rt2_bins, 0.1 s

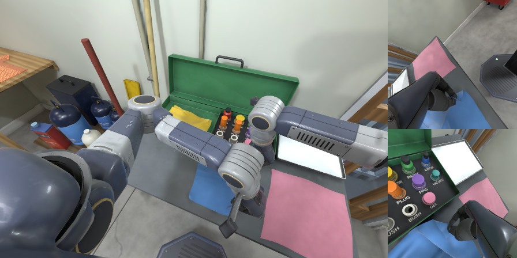R 447 -38 81, -14 40 -91, 31 -85 -43, 0, tips 15 45 123, 16 60 124, 6 44 65, -10 42 58, -22 41 53. L 271 -37 80, 9 34 -94, 1 94 34, 0, tips 8 -41 124, 17 -50 125, 7 -44 64, -10 -43 57, -22 -42 52. Base. Head 22 50. Camera 105 29 591, 59 24 -77, 38 -93 0

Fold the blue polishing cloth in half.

0 128 122 123 128 128 128 255 128 128 128 128 128 128 128 128 128 128 128 128 128 128 128 128 122 123 129 128 128 255 128 128 128 128 128 128 128 128 128 128 128 128 128 128 128 128 128 128 128 128
